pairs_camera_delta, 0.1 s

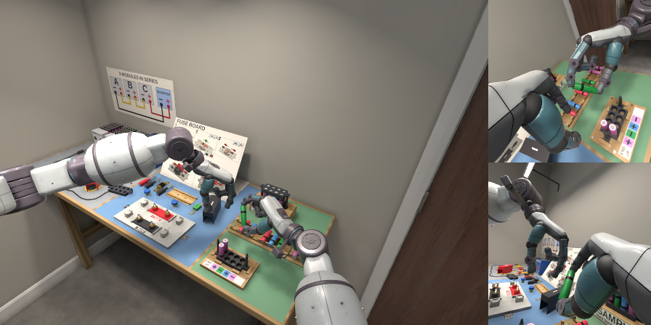R 7 172 875, -68 25 69, -7 -96 28, 39, tips 21 17 153, 21 97 155, 9 56 79. L -86 144 902, -4 93 37, -92 11 -38, 25, tips 21 -26 153, 22 -89 155, 9 -55 93. Base. Camera 1622, 4 -86 -50

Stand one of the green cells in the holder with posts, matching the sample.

R: position x=-1 y=-2 z=-18 rotation rx=+5.8 ry=-4.3 rz=-3.2 grip=-16 thumb thumb_x=+1 thumb_y=+13 thumb_z=-1 index index_x=+1 index_y=-12 index_z=-1 middle middle_x=+0 middle_y=-1 middle_z=+1 | L: position x=-4 y=-26 z=+12 rotation rx=-6.7 ry=-6.0 rz=-3.1 grip=+1 thumb thumb_x=+0 thumb_y=+0 thumb_z=+0 index index_x=+0 index_y=+1 index_z=-1 middle middle_x=+0 middle_y=+0 middle_z=+0 | base forward=+0 left=+0 turn_left=+0.0
